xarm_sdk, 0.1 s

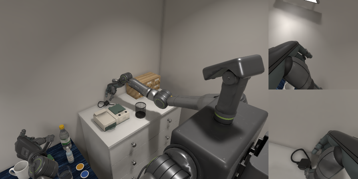R 930 -53 77, 3 43 -90, 100 -7 0, 30, tips 18 23 148, 18 88 149, 7 52 88, -12 48 79, -25 47 71. L 665 511 221, 81 -47 -36, -58 -75 -31, 80, tips 18 13 147, 18 -119 149, 7 -52 88, -12 -48 79, -25 -46 71. Camera -83 527 791, 66 -56 -49, -65 -76 -1
right.set_servo_cartesian([929.8, -52.8, 76.9, -179.7, -25.2, 85.7])
right.set_gripper_position(220)
right.move_thumb(18.0, 22.7, 147.8)
right.move_index(18.3, 88.1, 149.0)
right.move_middle(7.3, 51.9, 88.2)
right.move_ring(-11.9, 48.0, 78.9)
right.move_little(-25.4, 46.5, 71.2)
left.set_servo_cartesian([664.8, 510.5, 221.4, -138.6, -61.6, -75.4])
left.set_gripper_position(598)
left.move_thumb(17.9, 12.9, 146.9)
left.move_index(18.2, -118.9, 149.4)
left.move_middle(7.0, -51.6, 88.3)
left.move_ring(-11.8, -47.6, 79.5)
left.move_little(-25.3, -46.4, 70.9)

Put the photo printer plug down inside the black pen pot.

right.set_servo_cartesian([930.3, -41.9, 52.8, -179.8, -25.2, 85.7])
right.set_gripper_position(218)
right.move_thumb(18.1, 22.5, 147.8)
right.move_index(18.2, 88.2, 149.0)
right.move_middle(7.3, 51.7, 87.5)
right.move_ring(-12.0, 47.7, 78.7)
right.move_little(-25.1, 46.5, 71.3)
left.set_servo_cartesian([665.1, 510.7, 221.2, -138.5, -61.6, -75.5])
left.set_gripper_position(600)
left.move_thumb(17.9, 12.6, 147.0)
left.move_index(18.4, -124.0, 147.9)
left.move_middle(7.0, -51.1, 88.9)
left.move_ring(-11.9, -47.7, 78.9)
left.move_little(-25.0, -46.4, 70.7)
